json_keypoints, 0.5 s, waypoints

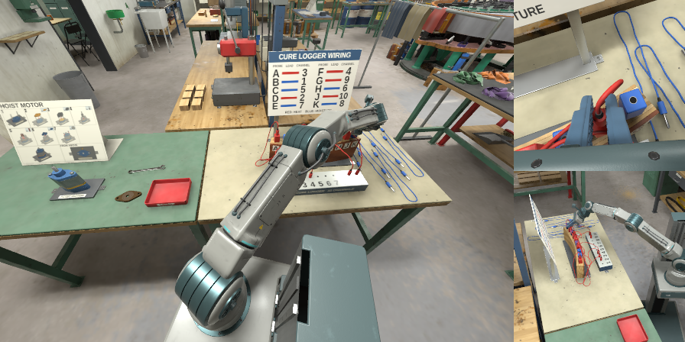R -311 -738 184, 4 -72 -70, -100 -4 -1, 12. Base. Head -77 47. Camera -59 72 680, 15 -66 -73, -97 -22 0
{"arm": {"points": [-315.4, -651.7, 268.2, -294.5, -736.9, 184.7, -326.6, -738.2, 184.3]}, "base": [0.0, 0.0, 0.000], "head": [-1.344, 0.821]}

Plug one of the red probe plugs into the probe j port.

{"arm": {"points": [-314.3, -651.5, 270.1, -288.6, -735.1, 185.3, -330.7, -736.9, 184.8]}, "base": [0.0, -0.1, 0.000]}
